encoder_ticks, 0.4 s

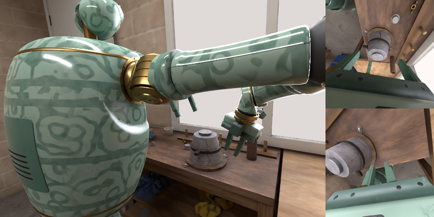R joints 68 102 -76 130 -101 70 21, 327 -374 103, 9 31 -95, -26 -91 -32, 26. L joints 126 -5 -113 87 146 -53 164, 412 -165 211, -10 -41 -90, 97 -25 1, 110. Torso joints 276. Base. Camera -249 -481 371, 81 55 -19, 55 -83 -7
2822,3203,1182,3531,895,2842,2287,26,3487,1991,761,3042,3714,1443,3909,110,276,0,0,2048

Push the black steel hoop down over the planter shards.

2837,3190,1297,3526,838,3063,2134,26,3496,2034,765,3069,3726,1424,3905,110,277,0,0,2048
